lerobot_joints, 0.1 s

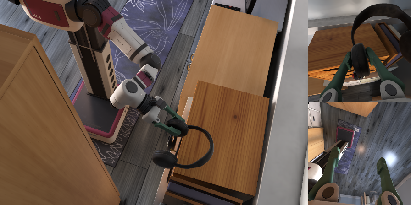R joints 13 134 119 -45 82 -155, 271 -286 432, 0 0 -100, 0 -100 0, 100. L joints 21 65 99 1 -107 -96, 400 643 394, 11 89 -45, 98 -3 19, 32. Torso joints 931. Camera 791 679 1374, -41 -13 -90, -32 95 1
{"right_j1.pos": 13.0, "right_j2.pos": 133.7, "right_j3.pos": 119.2, "right_j4.pos": -45.2, "right_j5.pos": 81.8, "right_j6.pos": -155.4, "right_grip.pos": 100, "left_j1.pos": 21.1, "left_j2.pos": 64.8, "left_j3.pos": 99.3, "left_j4.pos": 1.5, "left_j5.pos": -107.5, "left_j6.pos": -96.1, "left_grip.pos": 32, "t1.pos": 931.5}

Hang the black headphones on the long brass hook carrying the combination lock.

{"right_j1.pos": 13.3, "right_j2.pos": 133.2, "right_j3.pos": 119.2, "right_j4.pos": -45.4, "right_j5.pos": 82.1, "right_j6.pos": -155.1, "right_grip.pos": 100, "left_j1.pos": 18.3, "left_j2.pos": 55.8, "left_j3.pos": 107.2, "left_j4.pos": -14.5, "left_j5.pos": -107.8, "left_j6.pos": -97.7, "left_grip.pos": 0, "t1.pos": 931.5}
